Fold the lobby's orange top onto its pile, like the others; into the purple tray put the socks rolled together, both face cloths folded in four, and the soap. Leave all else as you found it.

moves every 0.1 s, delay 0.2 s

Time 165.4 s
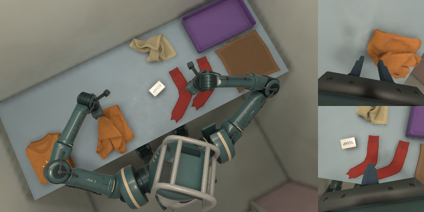C583 R539775312481597518568500573000e618749302 L425793279503600493545492411040e405723212

L490476457504500502500e493499447
L491482452503500502500
L493487451502500501500
L495491453
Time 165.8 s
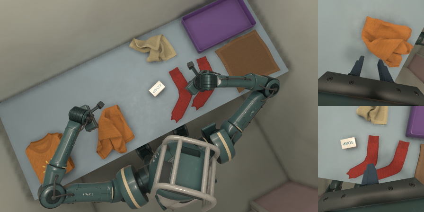C583 R539775312481597518568500573000e618749302 L421782262500600500545500411040e402723190

L497495461
L498497471
L499499484
hold
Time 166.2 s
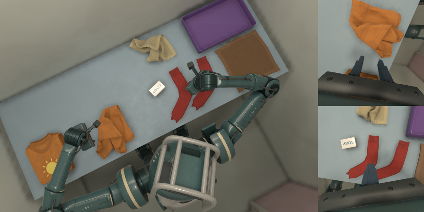C583 R539775312481597518568500573000e618749302 L419779245500600501545501411040e399732173

hold
hold
R500498500 L499498500
R500493500e500493500 L499493500e498495501
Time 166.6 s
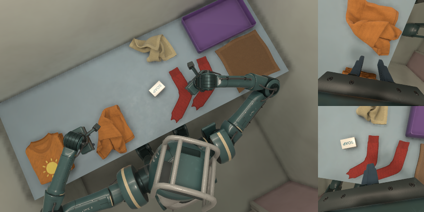C583 R539775312481597518568500573000e618749302 L419779244500600500545501411040e399733172

R500486500e500485500 L500486500e498487501
R500480500e500479500 L501480500e499480501
R500475500e499477500 L500475500e501476501
R500472500e498475500 L500472500e502475500
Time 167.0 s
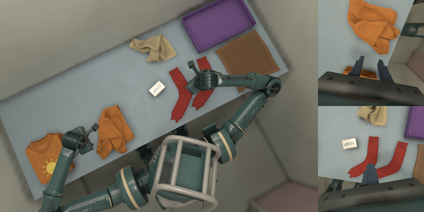C583 R539769312481597518568500573000e618743302 L419773244500600500545500411040e399728172

R500477500e499478500 L500477500e501478500
R500481500e500480500 L500481500e500481500
R500482500e500481500 L500482500e499481500
R500478499e500479500 L500478500e500479500
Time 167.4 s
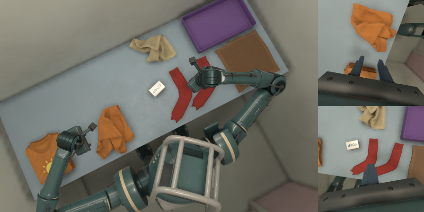C583 R539759312481597518568500573000e618734302 L419763244500600500545500411040e399718172

R500479499e500479500 L500479500e500479500
R500480500e500480500 L500480500e500479500
R500481500e500480500 L500481500e500480500
R500483500e501481499 L500483500e499482500
